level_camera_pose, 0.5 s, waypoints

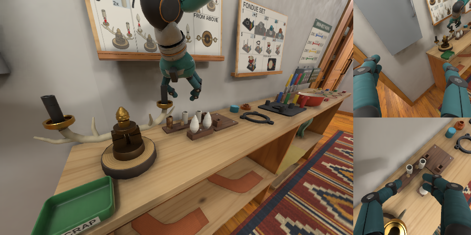R 23 94 391, 19 79 59, 97 -5 -25, 43, tips 0 -30 146, 12 29 146, -12 30 147. L -416 -85 -257, -6 20 98, 91 41 -3, 126, tips 0 75 145, 12 -74 147, -12 -74 147. Base. Head -29 25. Camera 1070, 0 42 91, 100 0 0
R506523348519579559597495475043t500500500i500500500m500500500 L396479186494520598591541497126t500500500i500500500m500500500 B500500500 E500500

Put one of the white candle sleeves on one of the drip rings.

R508540360515582555596500473043
